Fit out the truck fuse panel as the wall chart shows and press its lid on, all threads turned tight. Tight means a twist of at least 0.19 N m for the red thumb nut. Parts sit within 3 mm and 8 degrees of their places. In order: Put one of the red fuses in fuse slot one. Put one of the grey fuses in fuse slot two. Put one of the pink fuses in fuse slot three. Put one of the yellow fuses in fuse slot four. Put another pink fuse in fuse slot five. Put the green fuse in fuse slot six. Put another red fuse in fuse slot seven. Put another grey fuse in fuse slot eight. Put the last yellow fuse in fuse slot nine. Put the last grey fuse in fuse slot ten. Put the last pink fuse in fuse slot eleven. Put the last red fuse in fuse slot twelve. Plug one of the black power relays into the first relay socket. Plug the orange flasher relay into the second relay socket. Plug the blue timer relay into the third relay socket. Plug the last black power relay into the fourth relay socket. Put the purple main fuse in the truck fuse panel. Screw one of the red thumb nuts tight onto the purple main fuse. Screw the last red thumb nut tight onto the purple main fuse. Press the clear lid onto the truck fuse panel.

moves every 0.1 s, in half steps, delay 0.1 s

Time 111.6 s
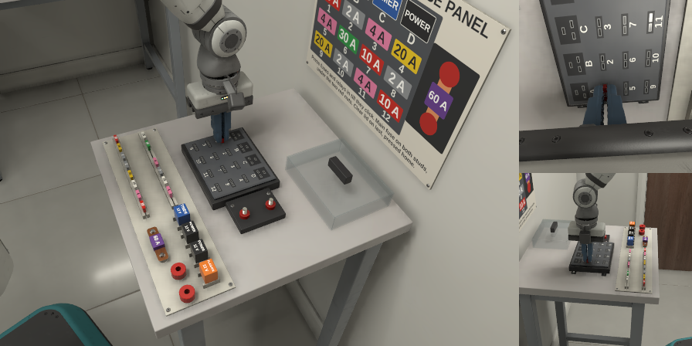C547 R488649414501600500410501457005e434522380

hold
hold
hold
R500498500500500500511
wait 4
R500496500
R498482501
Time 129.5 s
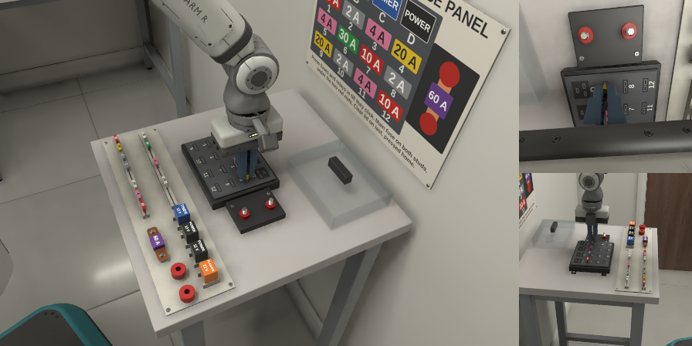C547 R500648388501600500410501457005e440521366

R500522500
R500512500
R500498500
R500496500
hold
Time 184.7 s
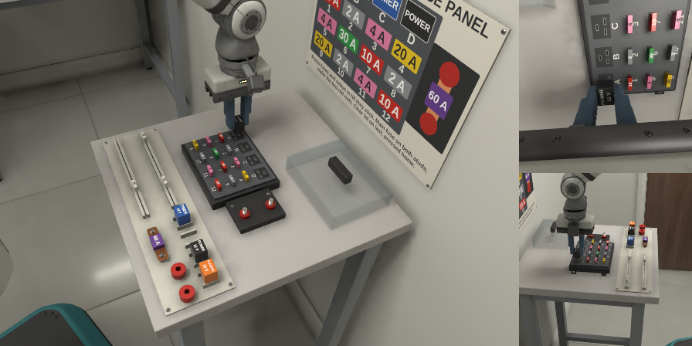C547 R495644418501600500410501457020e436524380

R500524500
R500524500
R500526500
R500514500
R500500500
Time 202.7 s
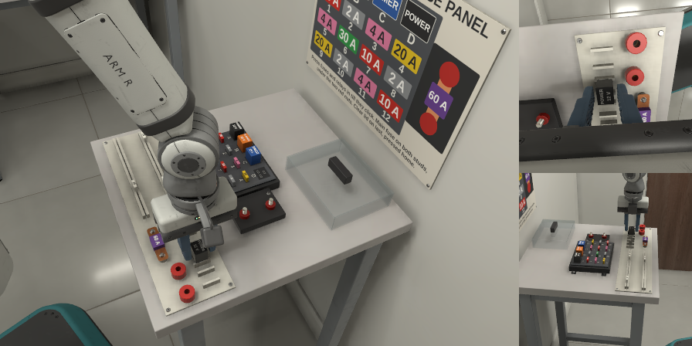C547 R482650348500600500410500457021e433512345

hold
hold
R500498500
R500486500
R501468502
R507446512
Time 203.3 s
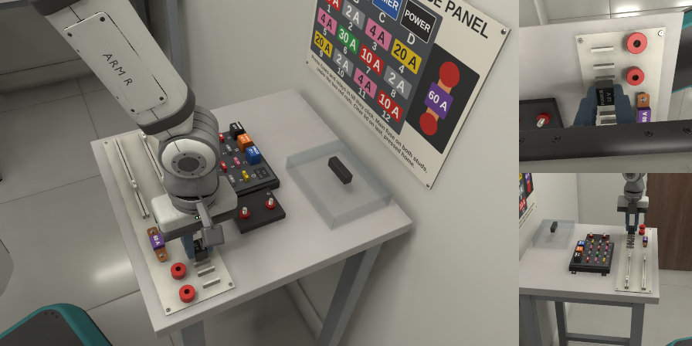C547 R482647348501600500410501457020e431510345

R518436529
R537454561
R551480585
R558500600
R561500601
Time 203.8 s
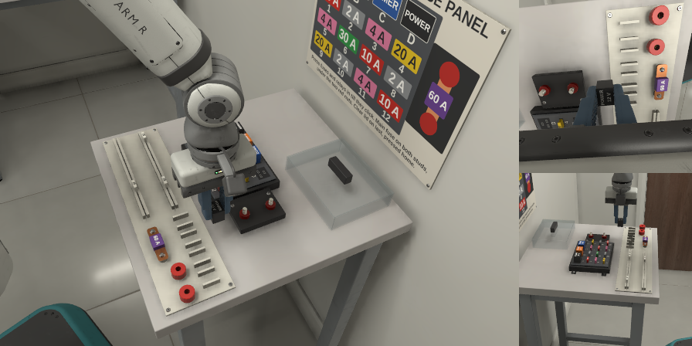C547 R491639364500600499410500457020e430510352

R559500602
R558500600
R557504596
R550506584
R533516556
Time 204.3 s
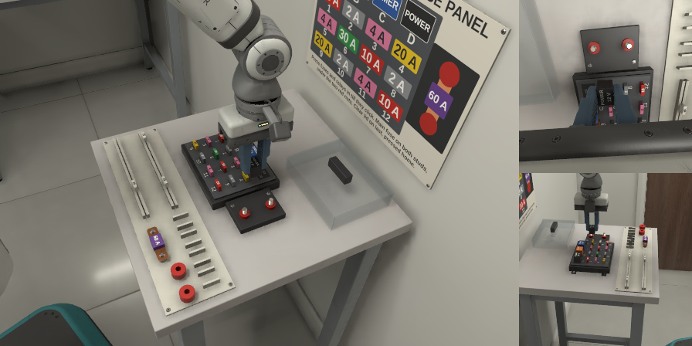C547 R506639388500600499410500457020e439519364

R515526528
R505520509
hold
hold
hold
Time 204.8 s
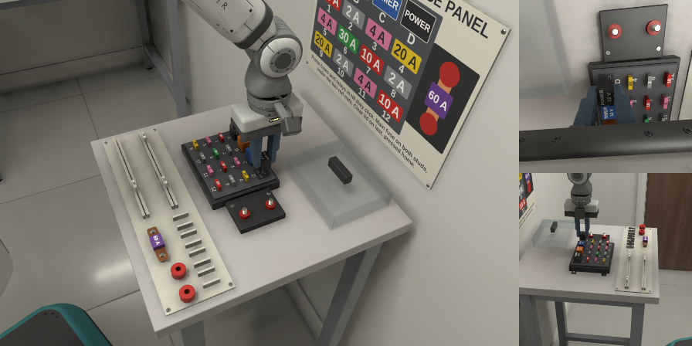C547 R508643392501600500410501457020e441523367

hold
R499510498
R497518499
R498526501
R500524500
R500524500
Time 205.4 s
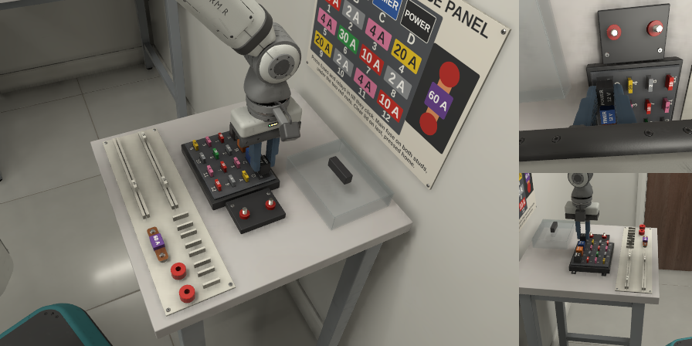C547 R508646392501600500410500457020e443524367

R500524500
R500514500500500500500
R500500500
R500496500
hold
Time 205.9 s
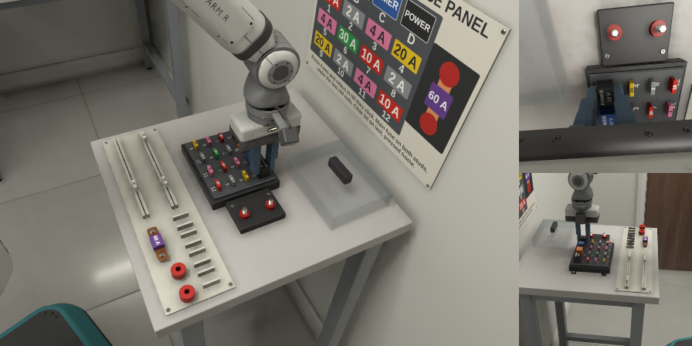C547 R508647392501600500410501457020e443525368

hold
R500498500500500500510
hold
hold
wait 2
R500496500
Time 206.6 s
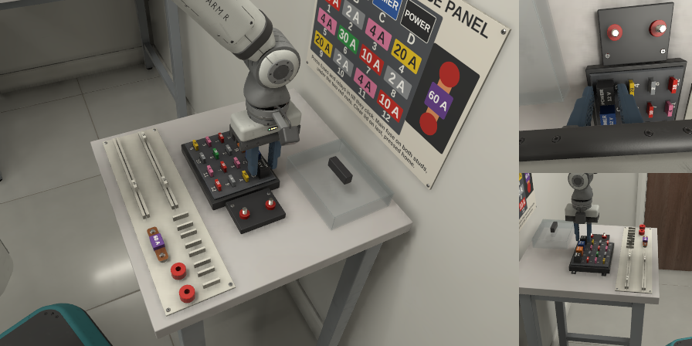C547 R508647392501600500410501457030e443525368

R500482500
R496468495
R474464478
R451472457
R428486438
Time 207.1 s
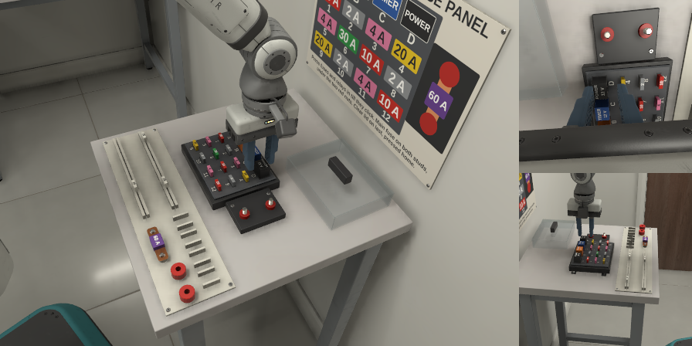C547 R503641388501600500410501457030e438519364

R418500427
R411510421
R409510422
R409510422
R411508421
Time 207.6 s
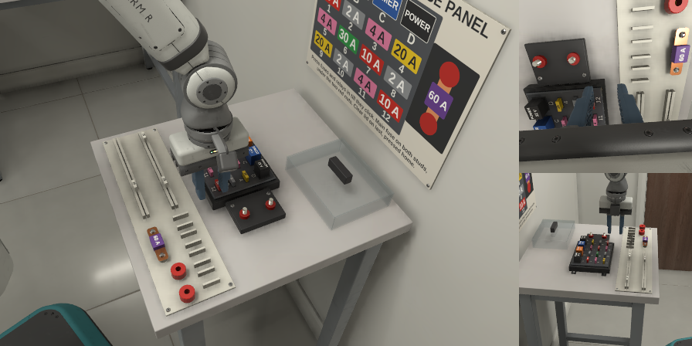C547 R481642369501600500410501457030e427508355

R415508426
R424510433
R444516451
R467518470
R487514488
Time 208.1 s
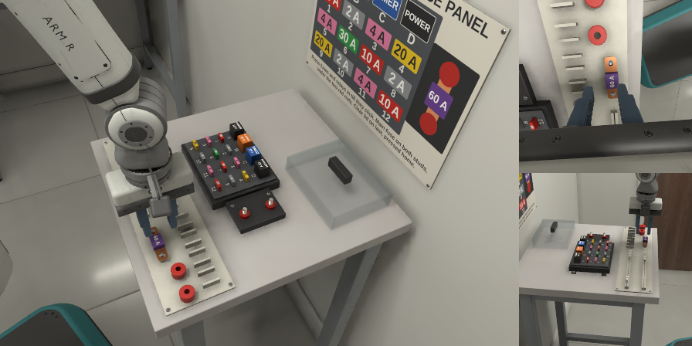C547 R465646355501600500410501457030e421504348

R494506496
hold
hold
hold
R502512499
R500524500
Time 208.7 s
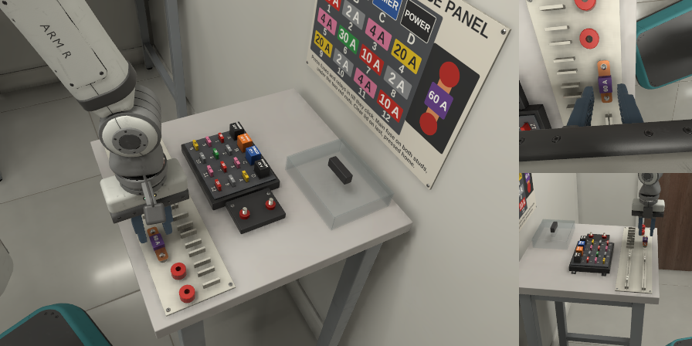C547 R464647354501600500410501457030e422505348

R500530500
R500528500500500500478
R500518500
R500510500
hold
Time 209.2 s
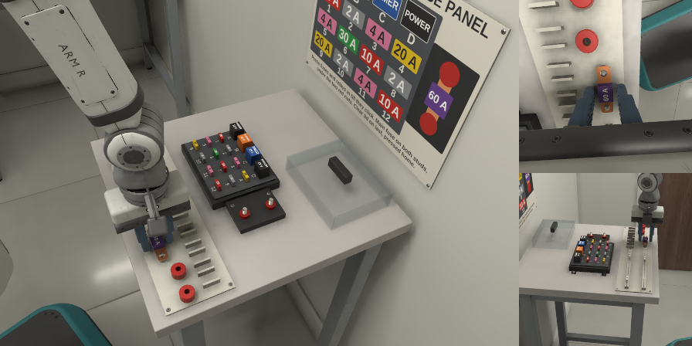C547 R464653354501600500410501457020e428508349

hold
hold
R500498500
R500488500
R503472501500494500500
R512454504500466500500
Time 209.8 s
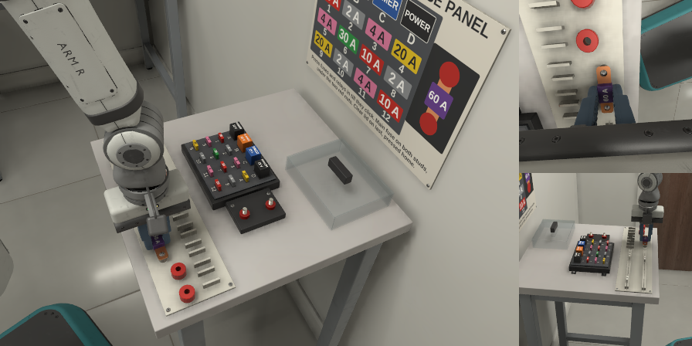C547 R464651354501600500410501456018e426507349

R526446511500434500500
R554462524500414500500
R580484535500410500500
R595500540500410500500
R596500542500410500500
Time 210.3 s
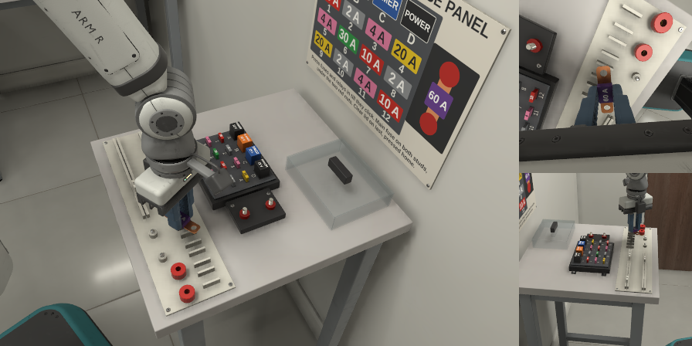C547 R479643360500600500458500409018e426508351

R594500543499410498500
R593500541501410497500
R588502539502410499500
R577502532500416500500
R554508522500446500500
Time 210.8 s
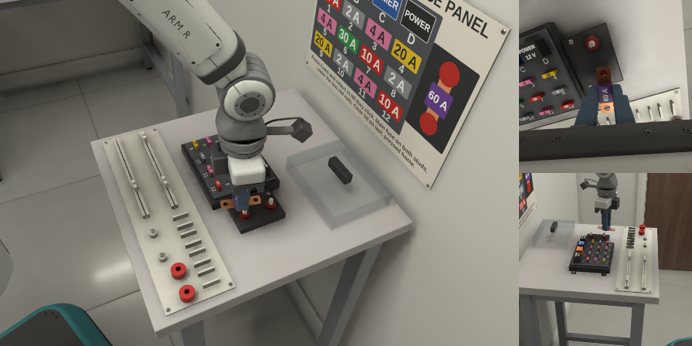C547 R502643370500600500534500406018e438517356

R529516514499478498500
R511512506
hold
hold
hold
hold
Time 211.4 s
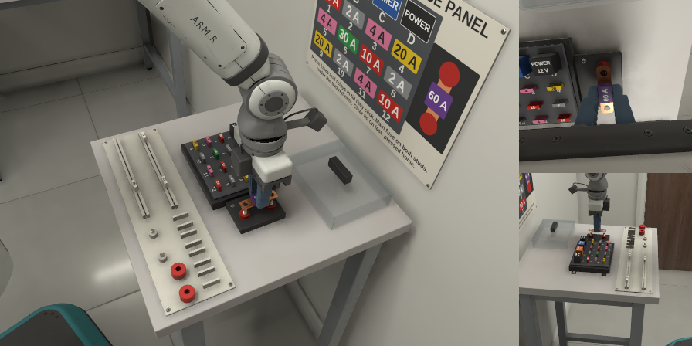C547 R506645372501600500543499410018e441520357

R499508498
R499516498
R500522500
R500520500
R500518500
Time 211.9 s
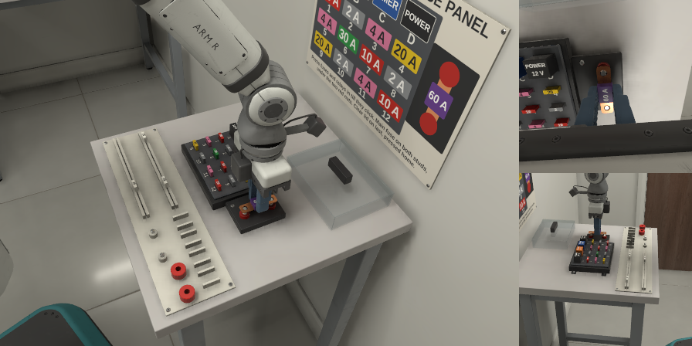C547 R506649372501600500543499410018e443522357

R500514500
R500510500
hold
hold
R500502500500500500512
R500500500
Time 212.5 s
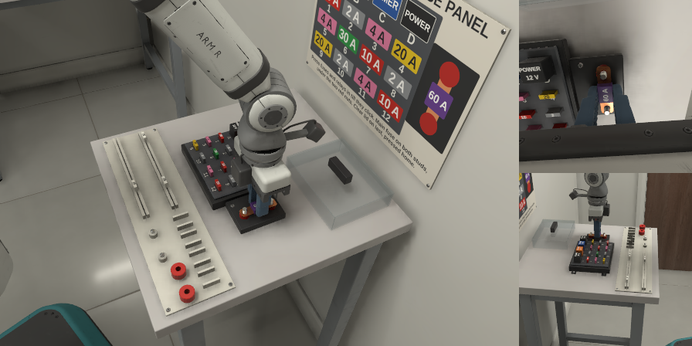C547 R506651372501600500543500410018e444523358

hold
R500498500
hold
R500494500
R500486500
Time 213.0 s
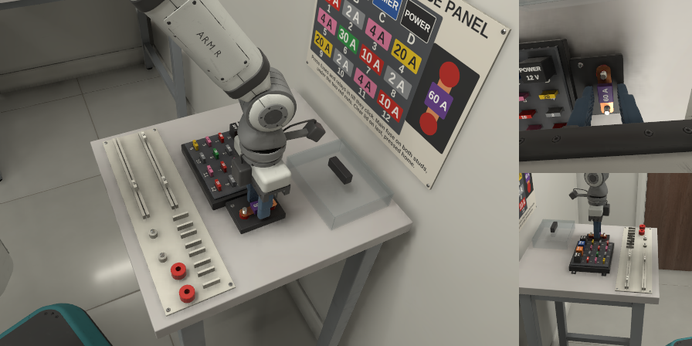C547 R506651372501600500543499410030e444523358

R497474497500492500503
R487466488500456500500
R475464473500418500500
R454476454500396500500
R439492438500392500500
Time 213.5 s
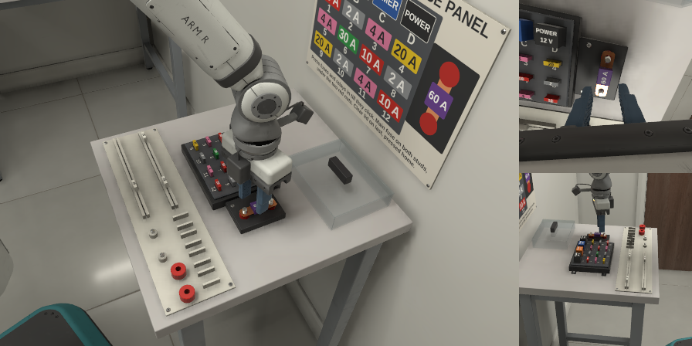C547 R501644367501600500579499439033e438516354

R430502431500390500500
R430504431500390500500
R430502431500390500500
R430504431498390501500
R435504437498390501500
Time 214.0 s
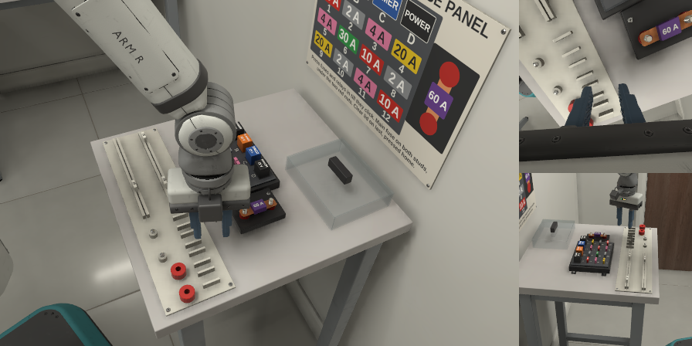C547 R483644350501600500596499529033e429509345

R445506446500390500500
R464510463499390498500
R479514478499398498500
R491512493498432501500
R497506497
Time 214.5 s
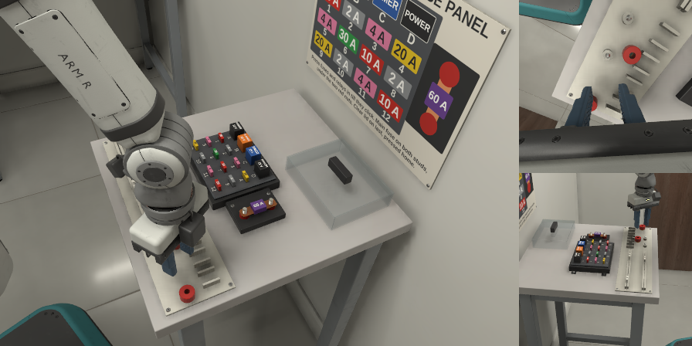C547 R474647341501600500542499591033e427507341

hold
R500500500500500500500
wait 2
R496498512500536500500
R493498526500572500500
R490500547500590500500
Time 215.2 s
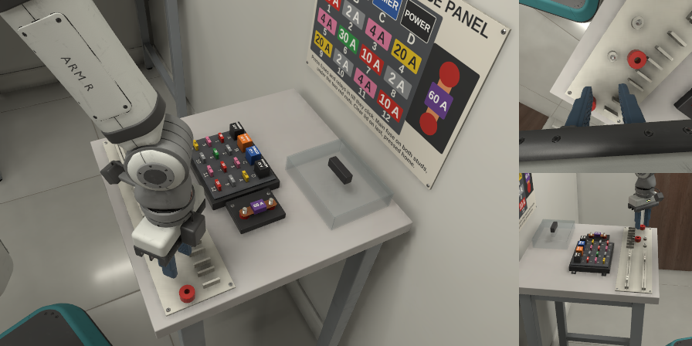C547 R474647343501600500553500585033e427507342

R488500558500590500500
R489500554500592500500
R490500540500586500500
R495500519502556499500
R498500507
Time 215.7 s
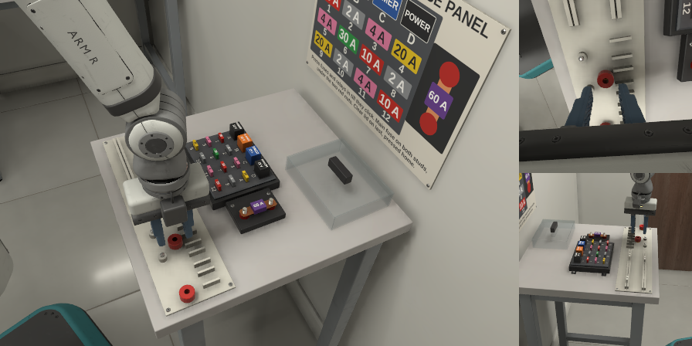C547 R472647354501600500597499525033e426507348

R500498500501504502500
hold
R500500500500500500500
hold
hold
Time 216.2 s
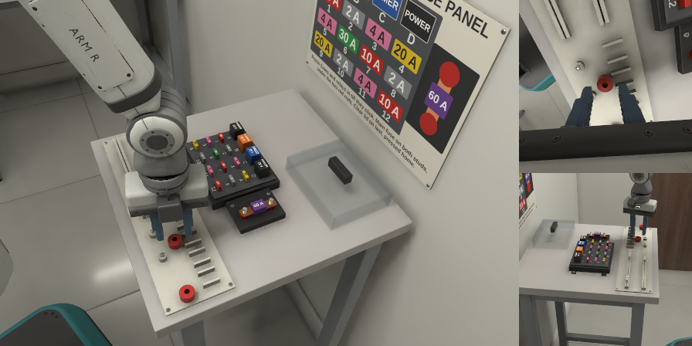C547 R472647355501600500598499521033e426507348

hold
R500510500
R498520501
R499528503
R501526502500500500478
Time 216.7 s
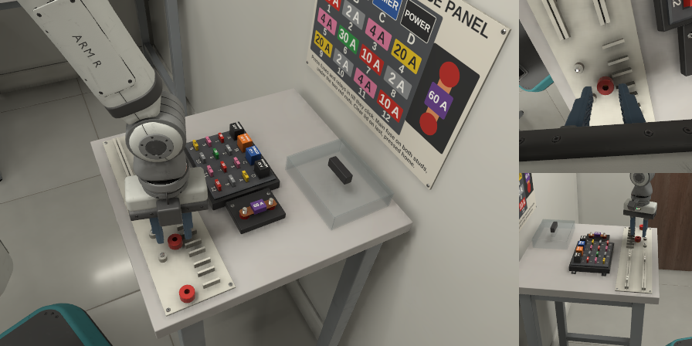C547 R471651355501600500598499521033e428509349

R500516500
R500508500
R500502500
hold
hold
R500500500
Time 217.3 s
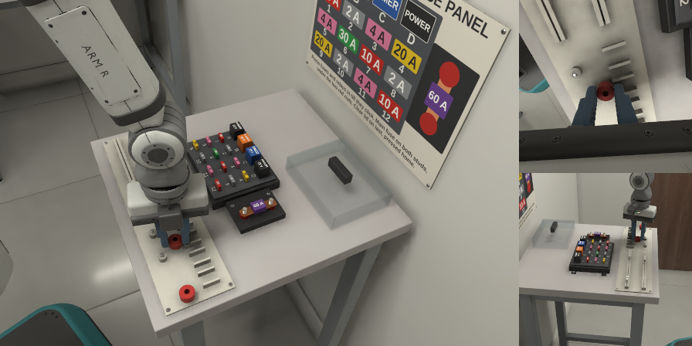C547 R471653355501600500598499521022e430510349

R500486500
R500468500500494500500
R500438500500464500500
R508420503500430500500
R540432521500410500500
R577460539500404500500
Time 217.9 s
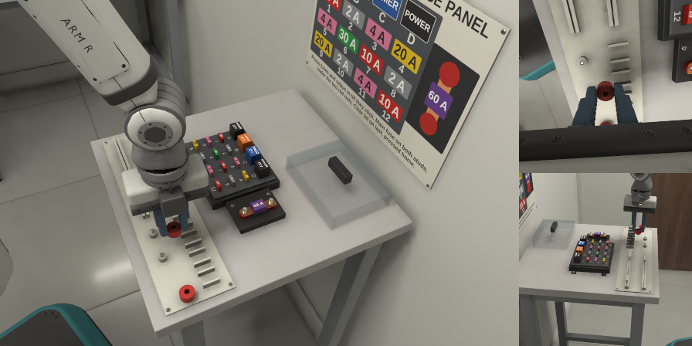C547 R473640355501600500586499550022e420504348

R599488550498404501500
R602498553500406500500
R591508546502406499500
R577520539502412499500
R548532524501442497500
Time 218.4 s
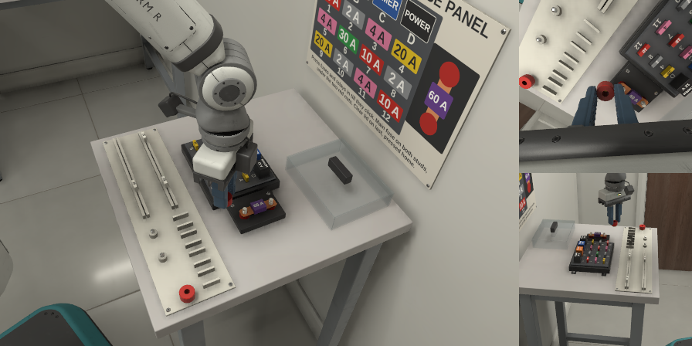C547 R496638367500600500521500598022e433513354

R519534510501476497500
R503522501
R499508498500500500500
hold
hold
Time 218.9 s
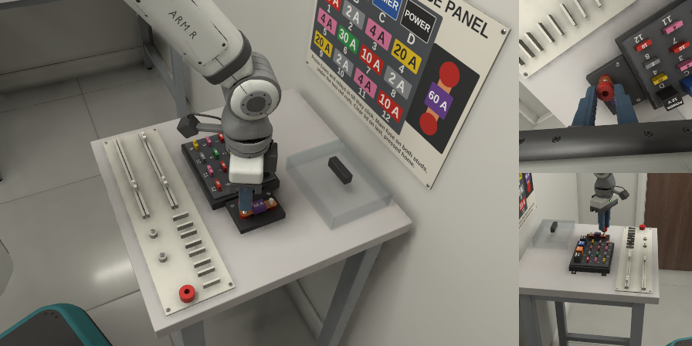C547 R500643369501600500503500600022e437516355

R500508500
R498516501
R498520501
R499516498
R499510498
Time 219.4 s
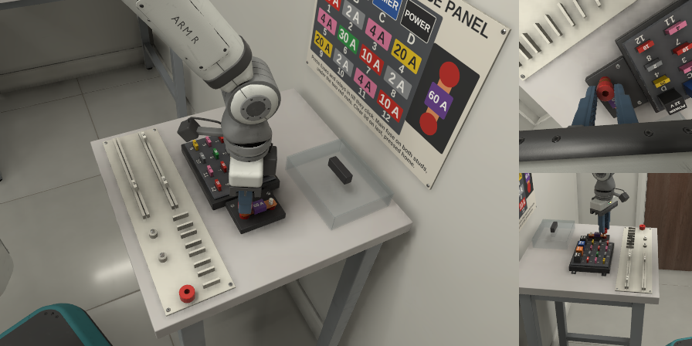C547 R500646369501600500503500600022e439518356

R500504500500506500500
R500504500500530500500
R500504500500558500500
R500504500500590500500
R500504500500614500500
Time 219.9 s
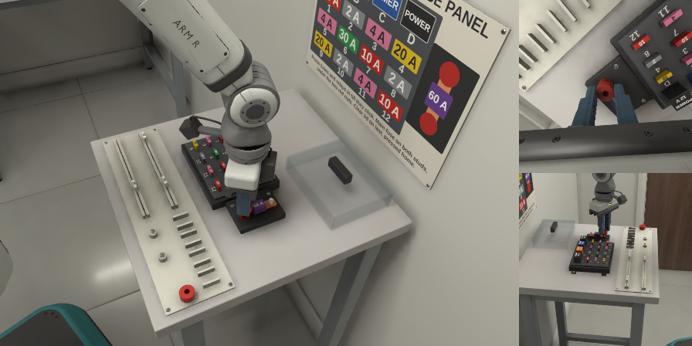C547 R500647369501600500529500596022e439518356

R500504500500624500500
R500504500500626500500
R500504500501628502500
R500504500501628502500
R500504500500628500500
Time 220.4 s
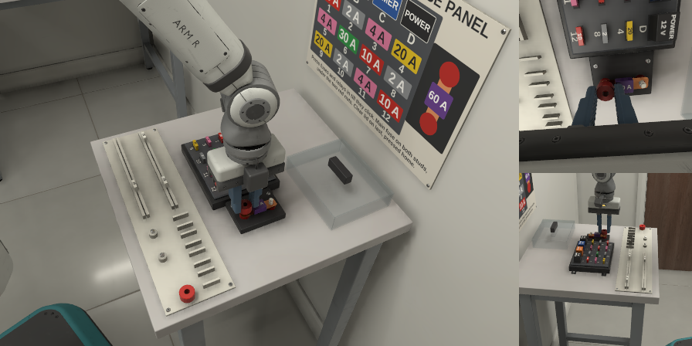C547 R500647369501600500598499520022e439518356

R500506500500626500500
R500506500500626500500
R500506500502626499500
R500506500500628500500
R500506500501628502500
